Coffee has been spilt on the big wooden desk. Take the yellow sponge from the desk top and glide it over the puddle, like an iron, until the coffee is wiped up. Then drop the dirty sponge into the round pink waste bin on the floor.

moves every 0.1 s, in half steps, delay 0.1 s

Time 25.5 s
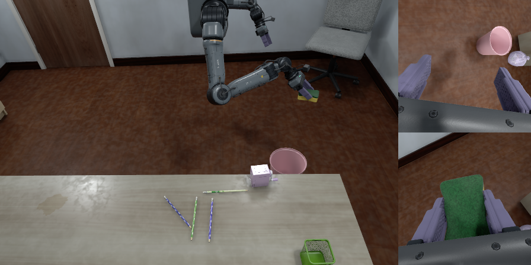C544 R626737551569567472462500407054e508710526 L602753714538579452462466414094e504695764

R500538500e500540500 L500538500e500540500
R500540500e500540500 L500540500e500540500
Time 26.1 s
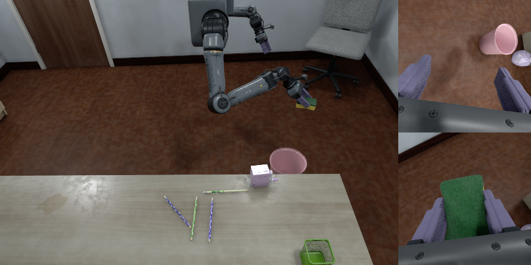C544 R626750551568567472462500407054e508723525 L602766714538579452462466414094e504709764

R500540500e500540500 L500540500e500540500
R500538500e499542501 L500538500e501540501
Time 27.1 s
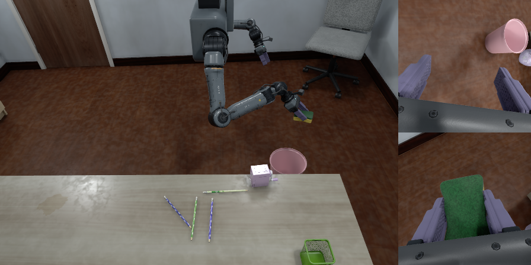C544 R626773551569567472462500407054e508746526 L602789714538579452462466414094e504731764

R500520500e500536506 L500520500e501528504
Re500516503 L500510500e501514501
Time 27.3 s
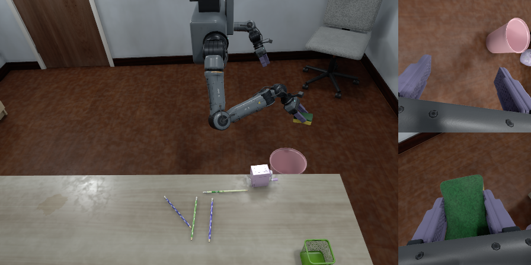C544 R626775551568567472462500407054e508750526 L602791714538579452462466414094e504734765

R500502500
hold
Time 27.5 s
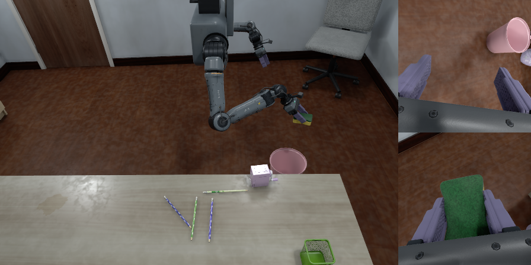C544 R626775551569567472462500407054e508751526 L602791714538579452462467414094e504735765

hold
hold
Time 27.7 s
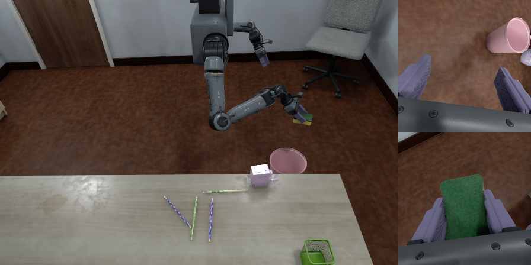C544 R626775551569567472462500407054e508750526 L602791714538579452462466414094e504735765

R500504500
R500522503500498500500
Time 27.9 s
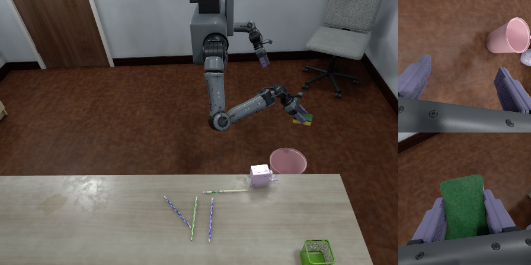C544 R626775551569567472462500407054e508750526 L602791714538579452462467414094e504735765

R497544506501496501500
R496570507501494501500
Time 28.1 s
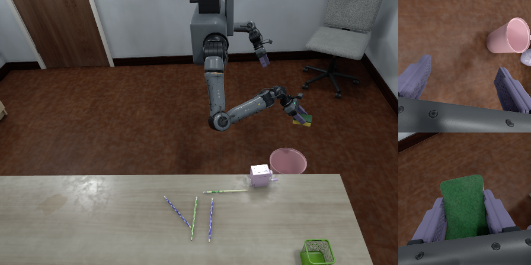C544 R626780551569568473464500407054e507750526 L602791714538579452462466414094e504735765

R494590511501494501500
R494598511500494503500e498504507
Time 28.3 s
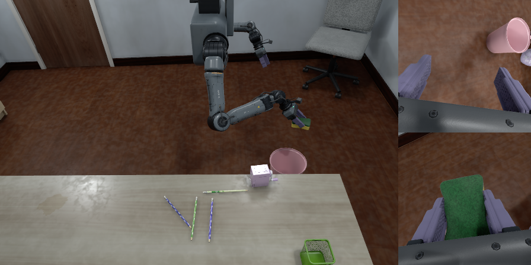C544 R625790552569568475466500406054e507749525 L602791714538579452462466414094e504735764

R495600513500492503500e497512517
R494600514501492501500e498514518
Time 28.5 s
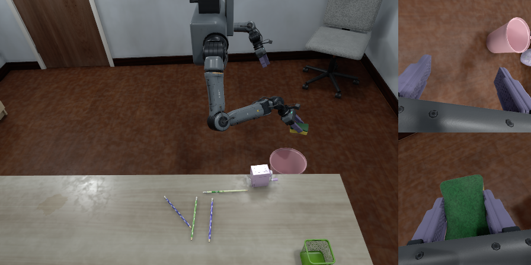C544 R625801553569569477469499405054e507751527 L602791714538579452462467414094e504735764

R493600512501492501500e502516520
R494598511500492503500e505516523 L500500500
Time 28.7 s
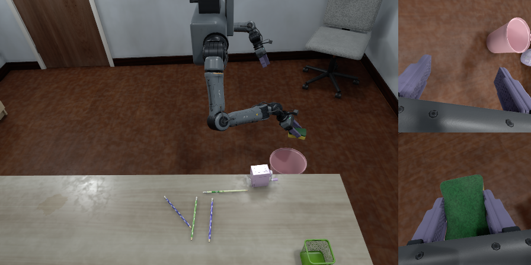C544 R624812555569569479471500404054e507752529 L602791714538579452462467414094e504735764

R494598511500492503500e509518527
R495598513501492501500e512518530
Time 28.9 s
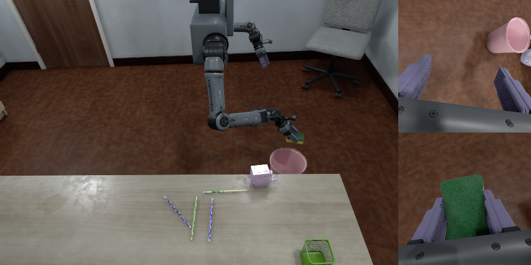C544 R624823556569570481474499403054e508754532 L602791714538579452462466414094e504735765

R494600514503492503500e514520533
R493598512501492504500e519520535
